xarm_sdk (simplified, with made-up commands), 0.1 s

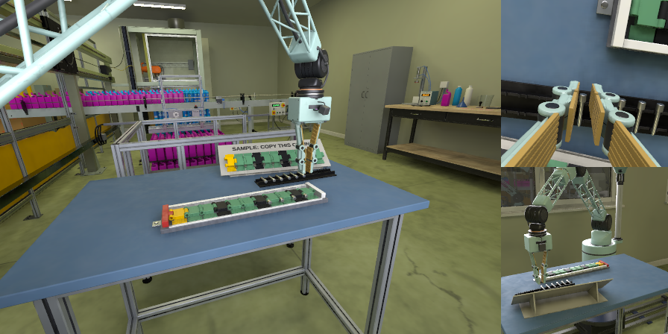R 556 -738 60, -1 2 -100, -1 100 2, 16. Camera -152 -304 324, 91 -29 -31, -31 -95 -3
arm.set_servo_cartesian([556.5, -737.5, 59.5, 179.0, -0.6, -179.7])
arm.set_gripper_position(79)

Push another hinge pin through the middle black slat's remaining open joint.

arm.set_servo_cartesian([557.4, -738.2, 58.2, 179.9, 0.1, -179.7])
